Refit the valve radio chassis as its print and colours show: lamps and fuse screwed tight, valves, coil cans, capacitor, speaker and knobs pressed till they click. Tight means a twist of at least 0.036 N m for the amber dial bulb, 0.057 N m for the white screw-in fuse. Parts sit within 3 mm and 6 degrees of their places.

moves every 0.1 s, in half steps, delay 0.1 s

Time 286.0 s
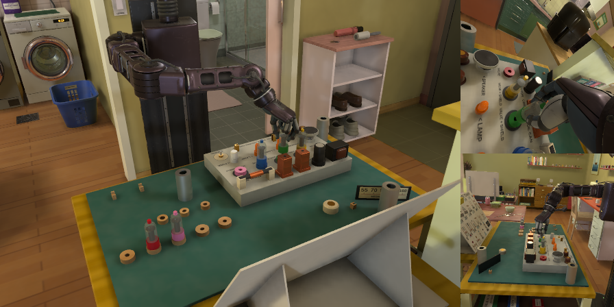C530 R533628497500600500595500470019t513523604i519556605m505556605r492536547l482535543e445581491

hold
R499500502
Rt501518494m500493497
Rt501517495i499489497
hold
hold
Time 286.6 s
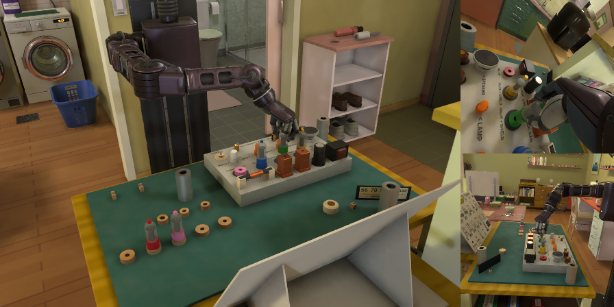C530 R533628497500600500595500470019t512523604i520556605m505556605r492536547l482535543e445581491

R499508504498500499500
R496516507498500496500t502516495i499491497m500494498
R496516507t502515495
R499510504
R500510503
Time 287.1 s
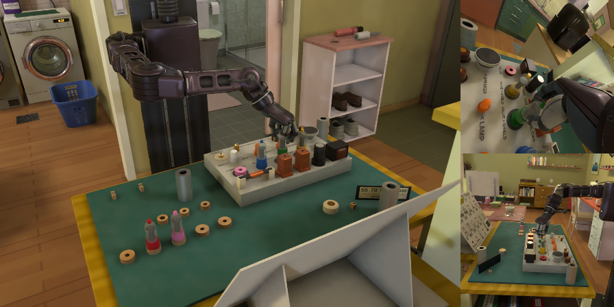C530 R533631498502600500595498470019t512523604i520555605m505556605r492536547l482535543e444583491

R500510503t502517495i498490497
Rt502519495i498489497m500493498
Rt502519494
Rm500493497
Rt502517494
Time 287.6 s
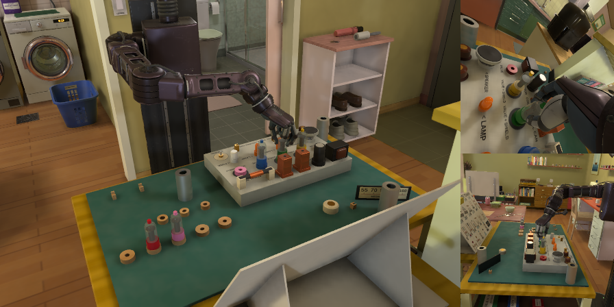C530 R533632498502600500595498470019t512523604i520556605m505556605r492536547l482535543e444584491

R499500502t502520493i498487496m500491497
R499504502t504534484i497480492m500485493r500500501l500500501
R502508501t507543475i496475489m499480490
R502510501t507543474
R500512503t507543473i495474488m499478489r500501499e499520502
R500518503i494473487m503481490l500500499e496528502
R502526501t507540475m503483491e497530503
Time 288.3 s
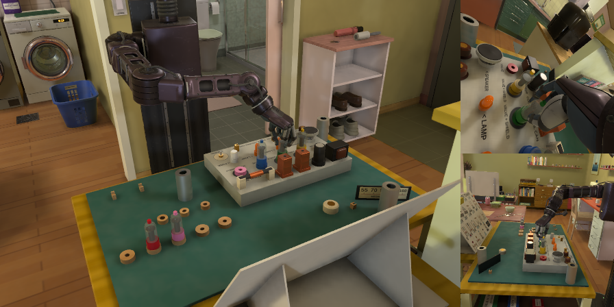C530 R533634498502600499595498470015t512526603i524555606m503553604r492536548l482535544e443587491

R502530504t507538478i492473488m500481491e499528504
R502534504t507537479i494477490m499481490e499524504
Rt507537480i496478491m497482491
Rt508536481
R502528504t508536481i496479492m497482492
